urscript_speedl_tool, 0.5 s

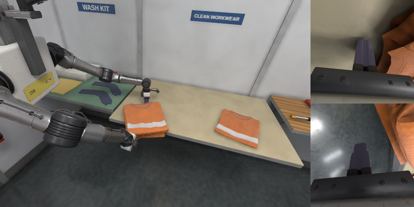R -102 734 614, 18 87 47, 30 -50 81, 0. L -40 734 1082, 2 99 -15, 10 -15 -98, 0. Base. Camera 1555, 3 57 82, 100 -5 0

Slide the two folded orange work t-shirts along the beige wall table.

speedl(in_tool([-0.079, 0.054, 0.039, -0.02, 0.25, -0.42]), a=5) # right
rq_move(255) # right
speedl(in_tool([0.027, 0.000, 0.001, 0.01, 0.00, 0.05]), a=5) # left
rq_move(255) # left
set_base([0.000, 0.000, 0.000])
